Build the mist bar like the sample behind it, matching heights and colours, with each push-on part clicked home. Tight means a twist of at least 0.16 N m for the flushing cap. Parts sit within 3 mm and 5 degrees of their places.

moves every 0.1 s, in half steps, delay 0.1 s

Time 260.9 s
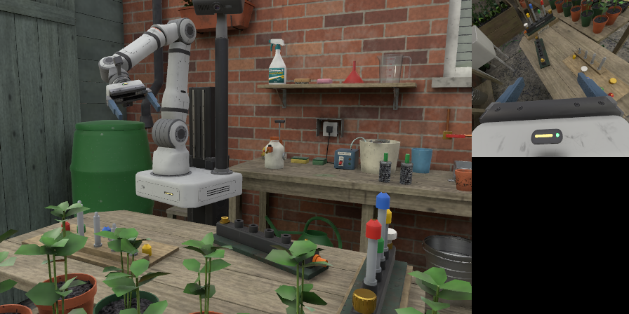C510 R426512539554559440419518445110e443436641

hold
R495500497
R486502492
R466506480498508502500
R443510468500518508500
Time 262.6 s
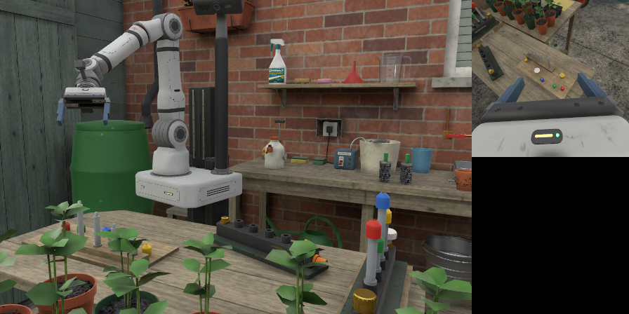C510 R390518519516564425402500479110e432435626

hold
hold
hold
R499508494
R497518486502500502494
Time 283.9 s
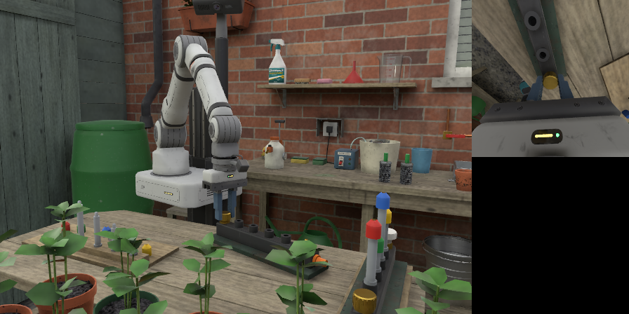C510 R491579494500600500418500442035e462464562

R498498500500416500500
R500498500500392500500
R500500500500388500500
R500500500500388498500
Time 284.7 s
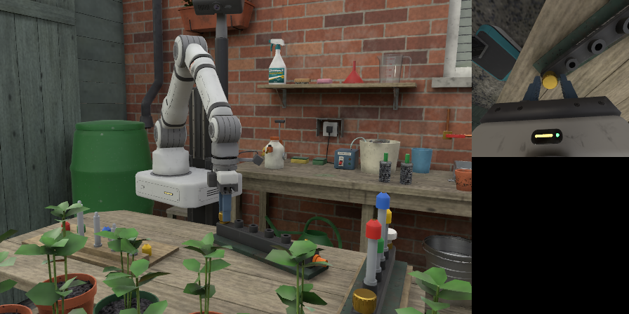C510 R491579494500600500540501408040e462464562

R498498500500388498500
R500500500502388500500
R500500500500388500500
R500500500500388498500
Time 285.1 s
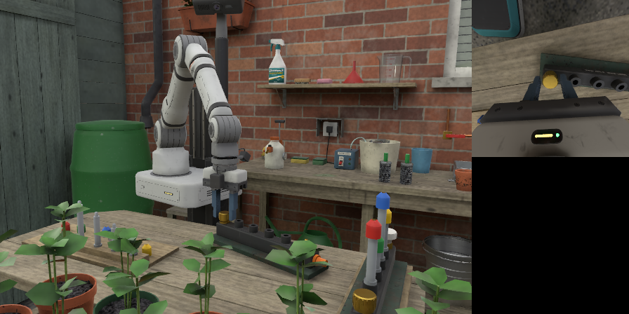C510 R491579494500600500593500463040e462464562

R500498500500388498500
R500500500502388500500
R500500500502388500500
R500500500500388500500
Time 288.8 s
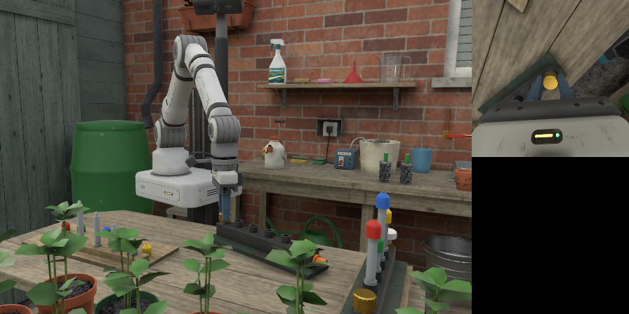C510 R491579494500600500497500600030e462464562

R502504498500612502500
R502504498500612502500
R502504498500612502500
R502504498500612502500
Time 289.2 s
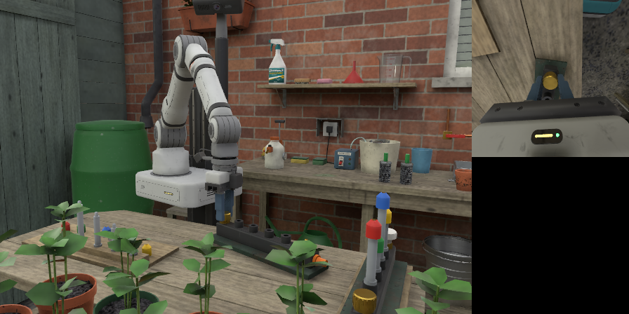C510 R491579494500600500569500573030e462464562

R502504498498612502500
R501504496498612502500
R501504496498612502500
R499504496498612502500
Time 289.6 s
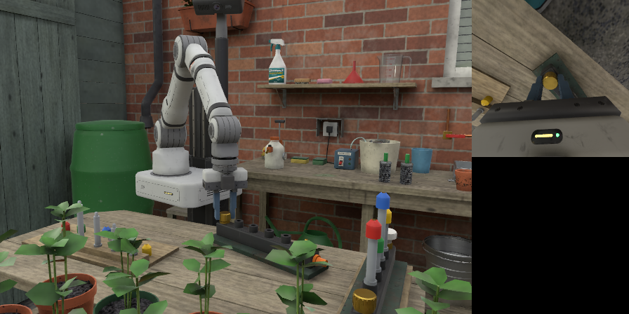C510 R491579494500600500600500503030e462465562

R499504496498612502500
R499504496498612502500
R499504496501612504500
R499504496501612504500
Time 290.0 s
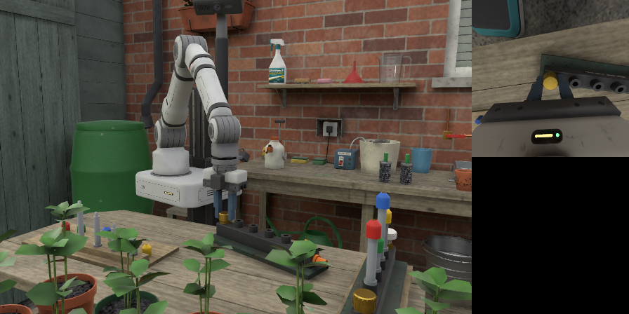C510 R491579494501600500573499432030e462464562

R497504496500612502500
R498504498500612502500
R498504498500612502500
R498504498500612502500
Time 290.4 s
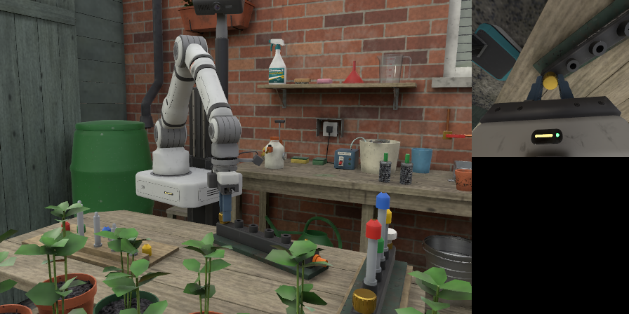C510 R491579494501600500504500400030e462464562

R498504498500612502500
R498504498500612502500
R498504498500604502500
R498504500500568502500
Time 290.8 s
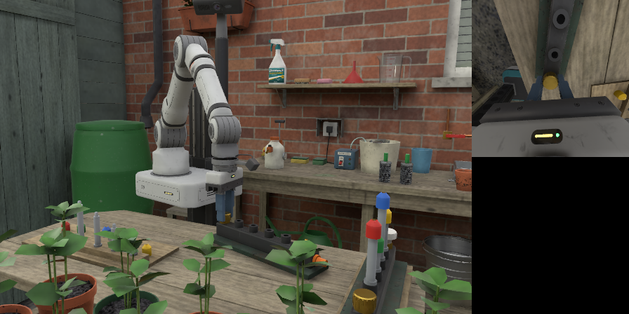C510 R491579494501600500432500426030e462464562

R498502500500528502500
hold
hold
R498502500500500502510
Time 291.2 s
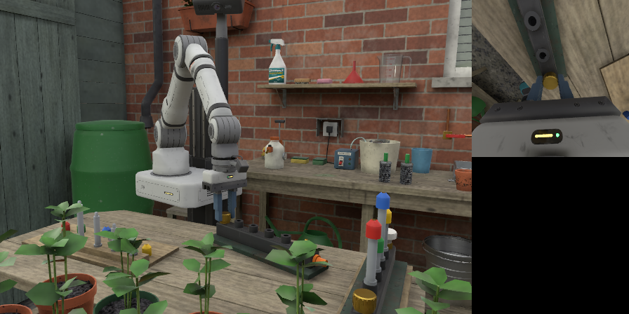C510 R491579494501600500419500442030e462464562

R498500500500492502500
R498500500500456502500
R500500500500416502500
R502498500502392500500
R500498500502388500500
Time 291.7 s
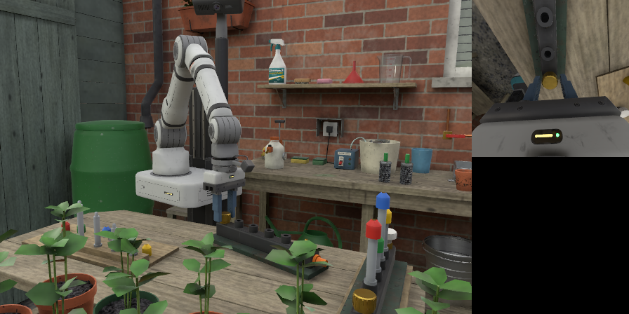C510 R491579494500600500446500416040e462465562

R498500500500388498500
R500500500500388498500
R500500500500388498500
R500500500502388500500
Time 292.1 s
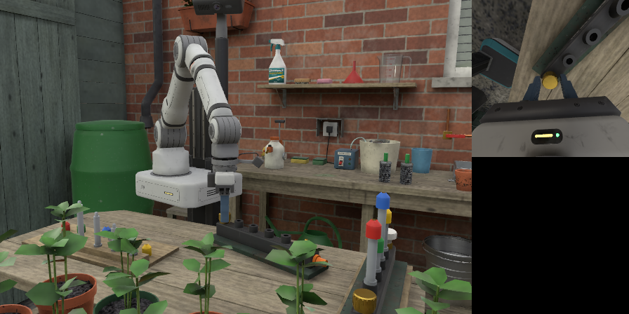C510 R491579494500600500521500402040e462465562

R500500500502390500500
R500498500500388500500
R500500500500388498500
R500500500500388498500
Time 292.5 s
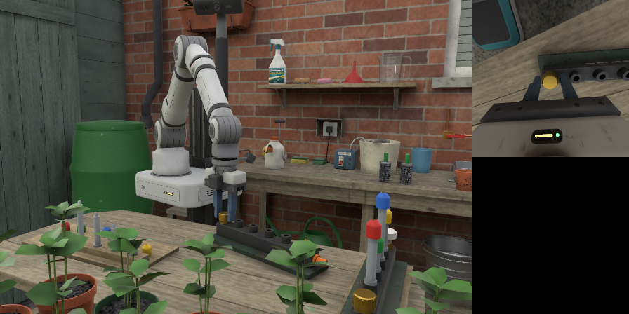C510 R491579494500600500584500446040e462464562

R500500500502388500500
R500500500502388500500
R500500500500388500500
R500500500500388498500
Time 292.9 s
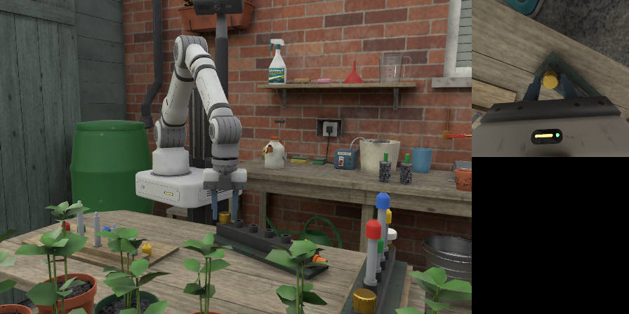C510 R491579494500600500598500521040e462465562

R500498500500388498500
R500498500502390500500
R500500500500388500500
R500500500500388500500
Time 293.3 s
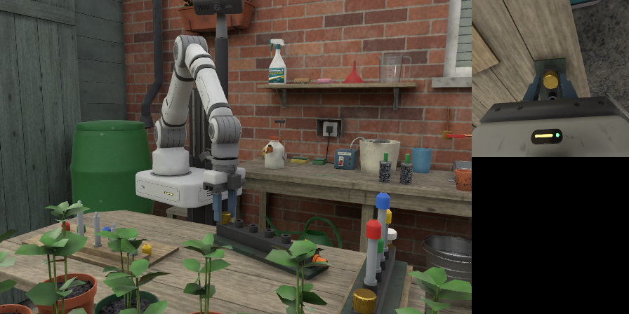C510 R491579494500600500555500583040e462465562

R500500500500388498500
R500500500502388498500
R500500500502388500500
R500500500500388500500
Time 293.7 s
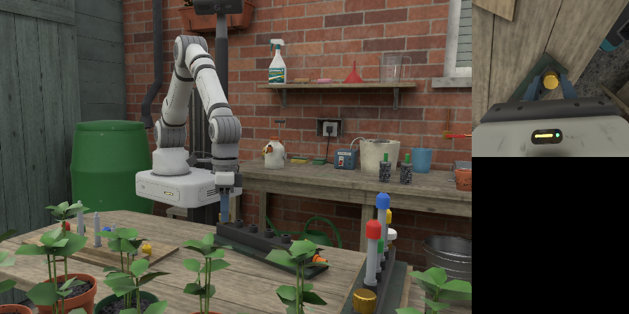C510 R491579494500600500480500598040e462465562

R500500502500388498500
R500500502500388498500
R500498500500388498500
R500498500500388500500
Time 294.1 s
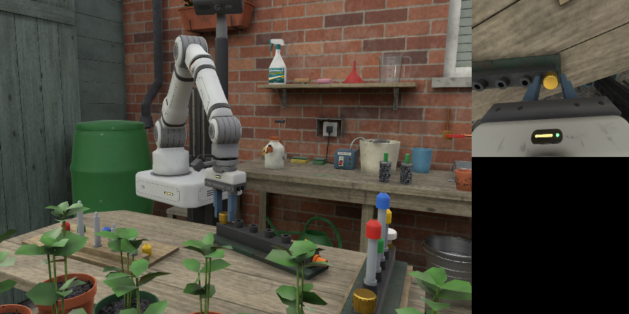C510 R491579494500600500417500555040e462465562

R500500500500390500500
R500500500500396500500
R500500500502432500500
R500500500502472500500
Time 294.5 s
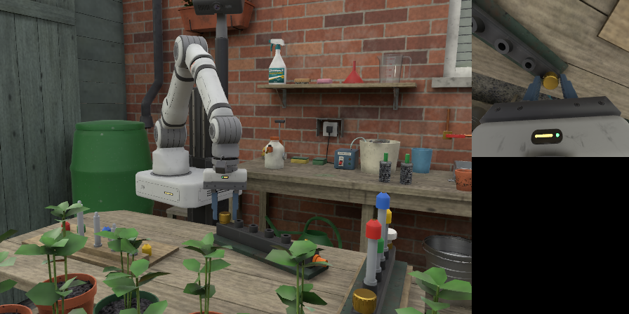C510 R491579494499600500401499485040e462465562

R500500500
R500500500500500500483
hold
hold
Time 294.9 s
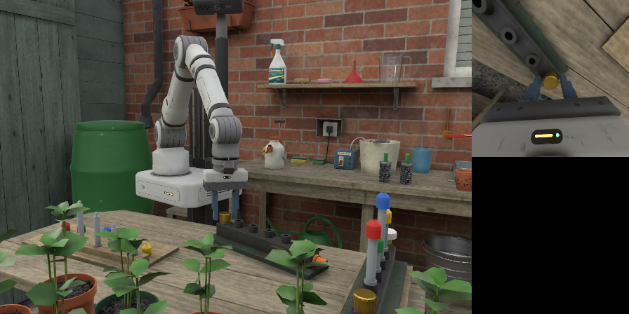C510 R491579494499600501402500480039e462465562

hold
hold
hold
hold
R500500500500500498490
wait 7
R500500500500544500500
